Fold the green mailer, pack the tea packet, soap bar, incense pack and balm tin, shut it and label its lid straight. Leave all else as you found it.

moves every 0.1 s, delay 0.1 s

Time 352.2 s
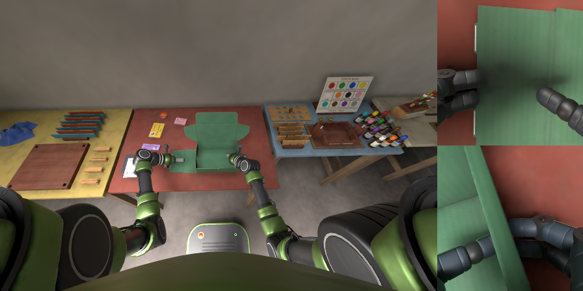C558 R534716367516578560597499476004t500488627i512506629m488511629e561656247 L440717358517591538598483496050t500533629i512468630m488464631e445655259

L501489498501507483500m500507500
L502484498501507483500m500508500
L503480498501507483500m500510499
L505478497500507484500m500511498
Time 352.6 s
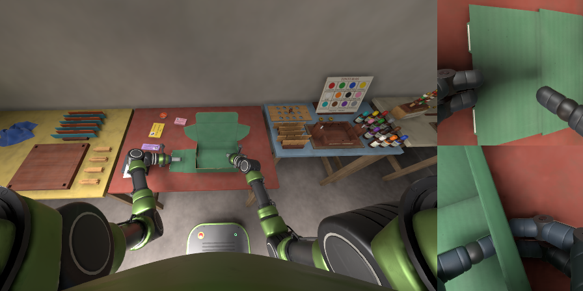C558 R534716367516578560597498476004t500488627i512506629m488511629e561655246 L441713357537586536593465488051t500533629i512468630m488462632e442654263

L507477498500506485500m500513497
L509476498500505487500m500515497
Rt500515490i500487492m500485492 L512475498501504489500m500516496
L517473498m500516497
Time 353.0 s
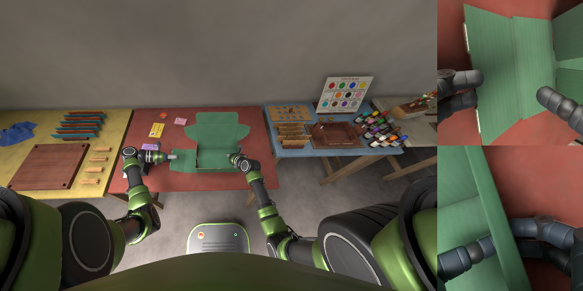C558 R535716367516578560597499476004t500488626i512507629m488511629e561655246 L442703357553578533585450482049t500533629i512468630m488465630e439652267

L521471499
L528468499m500509499
L533465499500501498500m500504500
L539465499m500501501
